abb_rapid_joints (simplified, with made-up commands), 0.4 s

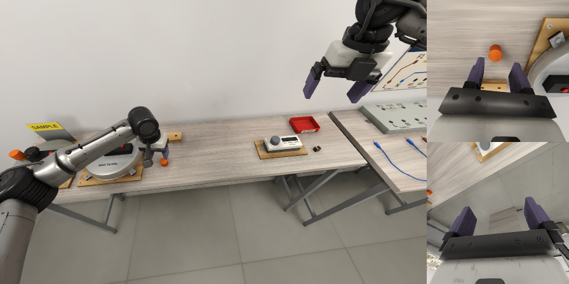R joints 123 28 -111 68 -61 97 -143, 609 -214 368, 0 0 -100, 0 -100 0, 94. L joints 69 48 -68 97 77 -97 -128, 547 281 77, 0 0 -100, -11 99 0, 49. Torso joints 299. Base. Camera 235 12 592, 62 10 -78, 16 -99 0
T_ROB_R: MoveAbsJ [123.3,27.6,-111.4,67.9,-61.4,96.9,-143.5], v10, fine, tool0;
T_ROB_R: g_MoveTo 94.0;
T_ROB_L: MoveAbsJ [68.6,47.7,-68.2,96.8,76.6,-97.0,-128.0], v10, fine, tool0;
T_ROB_L: g_MoveTo 49.0;
Set_torso [298.6];
Set_base [0.0,0.0,0.0];

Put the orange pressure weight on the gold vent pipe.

T_ROB_R: MoveAbsJ [123.3,27.7,-111.4,68.0,-61.4,96.9,-143.5], v10, fine, tool0;
T_ROB_L: MoveAbsJ [67.5,47.0,-68.6,96.6,75.6,-96.0,-127.1], v40, fine, tool0;
Set_base [-0.1,0.1,0.0];
